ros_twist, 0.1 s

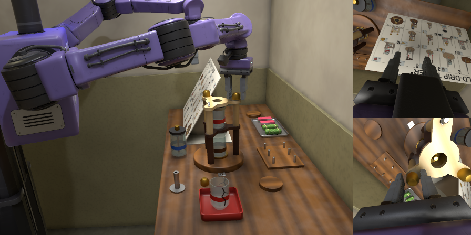R 622 -42 239, 0 0 -100, -74 67 0, 36. L 591 255 313, 0 0 -100, 31 95 0, 50. Camera 173 -906 541, 25 90 -36, 95 -29 -7

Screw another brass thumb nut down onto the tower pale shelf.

right_twist: {linear: {x: 0.000, y: 0.000, z: 0.000}, angular: {x: 0.02, y: 0.00, z: 2.18}}
right_gripper: {position: 0.036}
left_twist: {linear: {x: 0.000, y: 0.000, z: 0.000}, angular: {x: 0.00, y: 0.00, z: 0.00}}
left_gripper: {position: 0.050}
